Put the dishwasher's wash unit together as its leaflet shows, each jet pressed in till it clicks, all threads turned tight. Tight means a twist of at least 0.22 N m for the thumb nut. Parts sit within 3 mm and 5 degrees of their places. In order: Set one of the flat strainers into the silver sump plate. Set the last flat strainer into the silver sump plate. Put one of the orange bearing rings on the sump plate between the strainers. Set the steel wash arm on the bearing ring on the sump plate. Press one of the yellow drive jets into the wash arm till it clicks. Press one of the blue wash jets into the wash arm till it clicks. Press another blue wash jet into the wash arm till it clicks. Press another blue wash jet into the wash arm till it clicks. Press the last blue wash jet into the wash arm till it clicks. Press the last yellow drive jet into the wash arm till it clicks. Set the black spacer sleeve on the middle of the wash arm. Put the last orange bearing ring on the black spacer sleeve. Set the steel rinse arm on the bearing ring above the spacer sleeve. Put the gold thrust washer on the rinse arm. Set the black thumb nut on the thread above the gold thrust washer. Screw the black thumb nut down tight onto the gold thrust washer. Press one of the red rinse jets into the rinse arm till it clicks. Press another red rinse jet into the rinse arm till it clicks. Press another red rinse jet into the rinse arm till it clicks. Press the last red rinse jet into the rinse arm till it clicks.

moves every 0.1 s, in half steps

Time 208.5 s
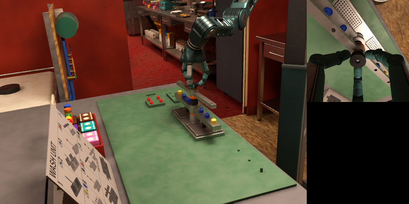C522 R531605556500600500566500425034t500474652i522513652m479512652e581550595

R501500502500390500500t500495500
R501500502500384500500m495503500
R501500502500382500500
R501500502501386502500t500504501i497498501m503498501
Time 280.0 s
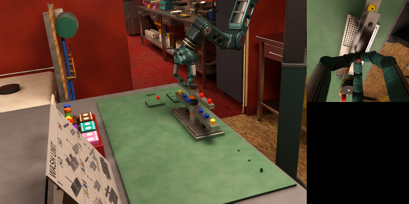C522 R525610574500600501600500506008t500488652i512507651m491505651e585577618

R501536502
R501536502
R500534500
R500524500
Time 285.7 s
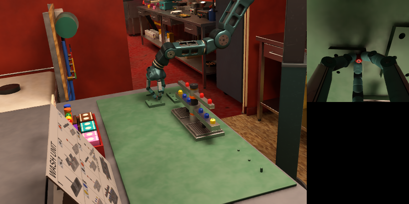C522 R492642628499600500598501479012t500487653i514508653m488507654e573579641

Rt500512493i484491490m515491490
Rt500516490i479488486m520488486
Rt500515491i480489487
Rt500515492
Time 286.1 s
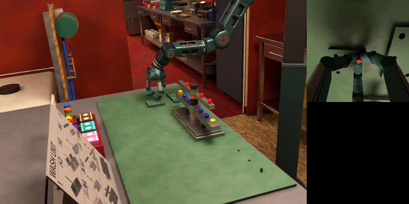C522 R492642628499600500598501479009t500489651i513507652m489506652e574579641

hold
hold
R504478498
R508454492
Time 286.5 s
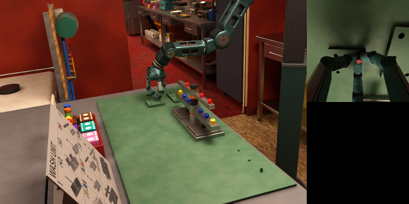C522 R492641628499600500598501479009t500489652i512507652m489506652e574579642

R521436472
R536428452499498498500
R546426439
R549426436501500497500
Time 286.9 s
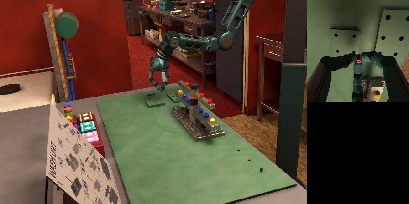C522 R499627620499600499598501480009t500489652i512507652m489506652e578581639

R550428433
R551428431
R551432431
R551432431
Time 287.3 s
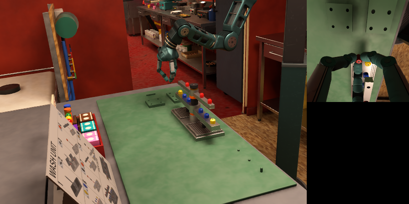C522 R509612606500600500598500479009t500489652i512507652m489506652e580580632

R551434431
R550442433
R539470449
R525498466
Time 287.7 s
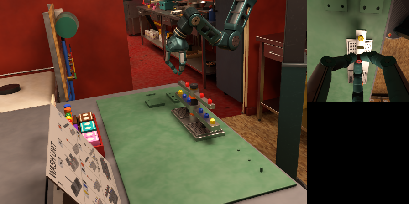C522 R519601593500600500598500480009t500489652i512507652m489506652e581578624

R513508484
R505504496499500498500
hold
R498500501499500498500
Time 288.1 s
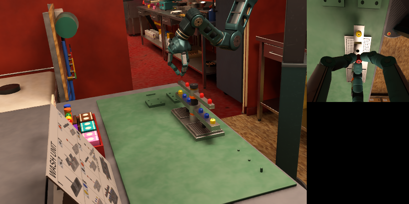C522 R521602591501600500598499479009t500489652i512507652m489506652e581578623

hold
hold
R498516501t500517490i477486484m522488484
R497530499501500502500t500524485i470482476m529483476
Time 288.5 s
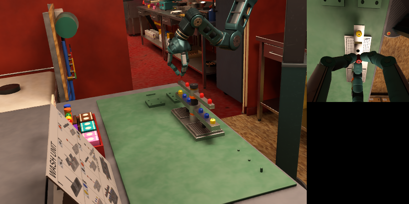C522 R520603591501600500598499479009t500489652i512507652m489506652e581578623

R498534501t500525484i469481475m530483475
R500526500i469481474m530483475
R500524500
R500526500
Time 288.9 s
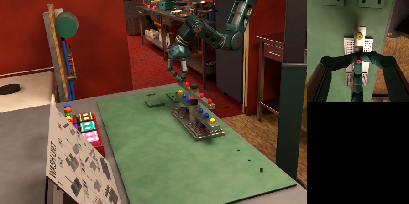C522 R520609591500600500598500479008t500489651i512507652m490506651e583579625

R500532500
R501536502
R503536501
R502528499i469482476
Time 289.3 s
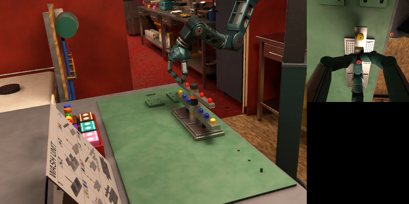C522 R520611591498600499598501479008t500489651i512507651m490506651e584580625

R502522499
R502510499
R502500499
R502492499
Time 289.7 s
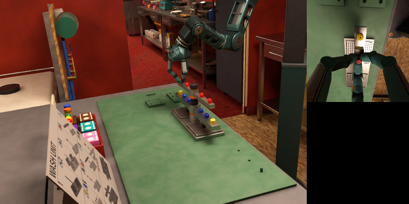C522 R520610591500600500598500479008t500489651i512507651m490506651e584580625

R502490499
hold
R502494499500500500500
hold
hold
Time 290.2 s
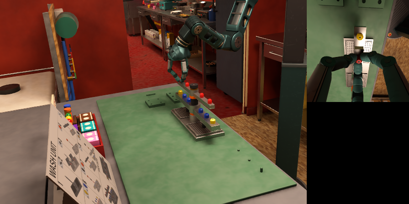C522 R520610591501600501598500479008t500489651i512507651m490506651e583580625

R505496502
R510500502500502500500
hold
hold
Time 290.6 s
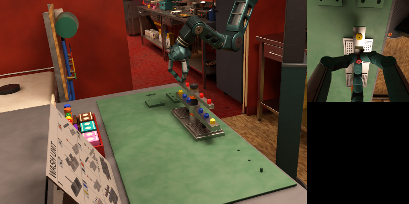C522 R521610591500600500598500478008t500489651i512507651m490506651e584580625

R503500501
R500500500
hold
hold
Rt500519489i475486483m524486483
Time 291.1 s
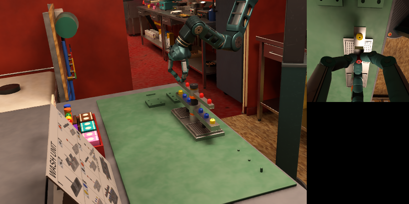C522 R521610591500600501598500479010t500488652i513507652m489506652e584580625

Rt500507496i491495495m509495495
Rt500499500i501500500m499500500
R500500500t500499500
R500500500t500499500i501501500m499501500
Rt500498499i501501499m499501499
Rt500494500i505503500m495503500
Rt500490500i507504500m493504500
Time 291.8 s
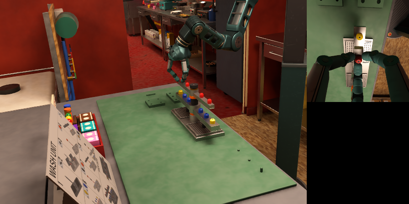C522 R521610591501600501598500479019t500483652i517510652m485509651e584580625

Rt500492501i505503501
Ri502501501m496502501
hold
hold
R501482502
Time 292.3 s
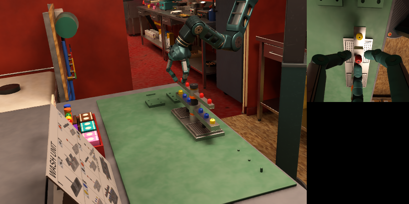C522 R521610591501600501598500479030t500477652i520512653m480511652e584580625

R506462504500496500500t500497500i502501500m497502500
R518442512498488501500t500492500i507504500m492504500
R535434522500480500500t500487500i512507500m488507500
R545432529500474500500t500484500i515509500m485508500
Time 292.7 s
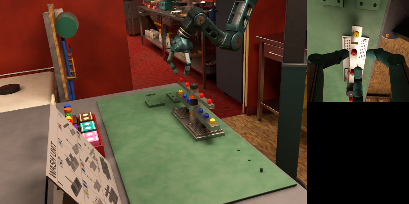C522 R524599593500600500599500486045t500469652i526515653m474515652e583580625

R547438530500474500500t500488500
R540448529500480500500
R530462520500488500500
R515480511
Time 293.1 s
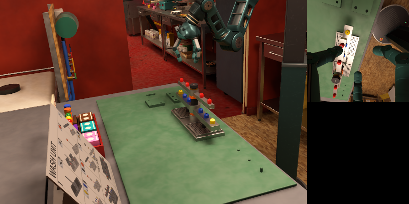C522 R532588599499600500600501500069t500457652i537521653m463521652e584580626

R505494502501498497500
R500500500
hold
R499502503t500503500i497498500m502499500
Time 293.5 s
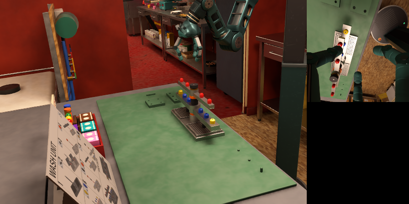C522 R533588599500600500600500501069t500457652i537522653m463521652e584580626

R489512511500498500500t500508500i492496500m507496500
R477528523500496500500t500512500i489494500m510494500
R462546538500496500500t500512500i490494500m510494500
R454558545500496500500t500504499i494497498m505497499
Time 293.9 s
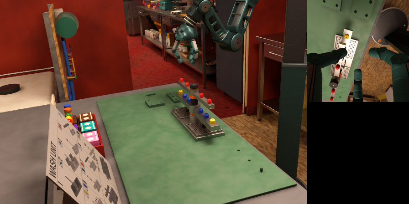C522 R529593603500600500600500503048t500468653i528516653m472516653e584582630

R457554542t500513496i483490493m516491494
R468542533498498501500t500501500i499499500m501499500
R482522519t500509497i490494496m510494496
Rt500496502i506504503m495503503
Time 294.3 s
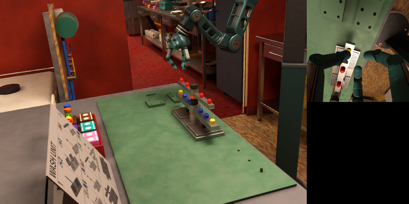C522 R522602610501600499600499505030t500475651i519511650m480512650e586584636

hold
hold
R502518495501498502500
R503536492
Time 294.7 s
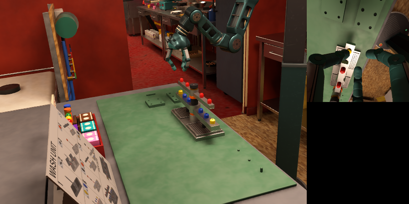C522 R522603610500600500600500505039t500472652i524514652m476514653e586584636

R504552494
R502558499
R502562499
R500564500
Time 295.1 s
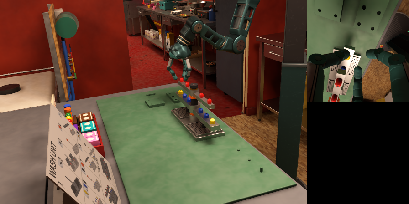C522 R522614609500600500600500506039t500472652i524514652m476514653e591587639

R500564500
R501564502
R500558500
R500548500
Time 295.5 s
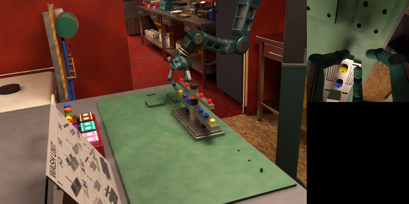C522 R522627609500600500600500506039t500472652i524514652m476514653e595588641

R500528500
hold
hold
hold
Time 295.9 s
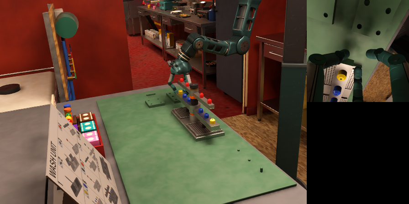C522 R522631609500600500600500506039t500472652i524514652m476514653e596588641

R494498500
R488498503
R484498503
R486498502
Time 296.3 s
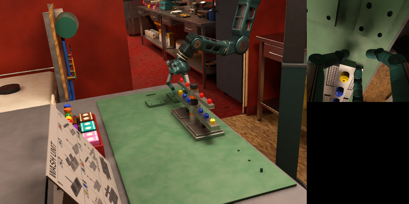C522 R520631609500600500600500506039t500472652i524514652m475514653e595588641

R490498502
hold
R500500500
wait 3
R512496503
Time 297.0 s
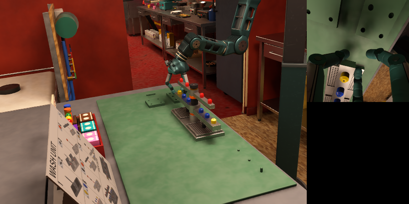C522 R519631610500600500600500506040t500472652i524514652m475514653e594588641

R520488507
R518466506
R507444501
R500428500
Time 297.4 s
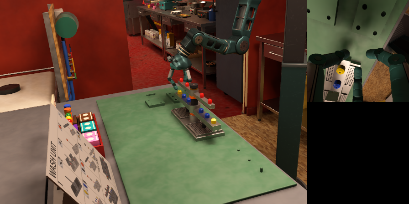C522 R522624610499600500600501506040t500472652i524514652m475514653e595588641

R499424498502500499500
R497422499
R499424498
R500436500
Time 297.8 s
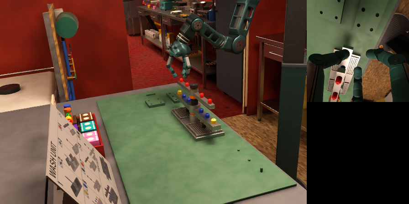C522 R522608610499600500600501506040t500472652i524514652m475514653e589586638

R501450502
R501472502
hold
hold
